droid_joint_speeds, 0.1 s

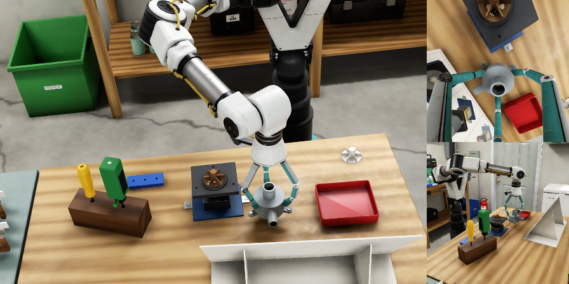R joints 115 28 -119 69 -67 80 92, 660 -140 79, -1 -1 -100, -53 85 -1, 69, tips 0 -40 199, 36 22 199, -35 20 199. Torso joints 283. Camera 1637 -219 1198, -73 -3 -68, 4 100 -8

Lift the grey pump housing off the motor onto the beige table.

[-0.07, 0.02, -0.02, 0.06, -0.05, -0.09, 0.04, 0.69, 0.000, 0.000, 0.000, 0.000, 0.000, 0.000, 0.000, 0.000, 0.000, 0.000]
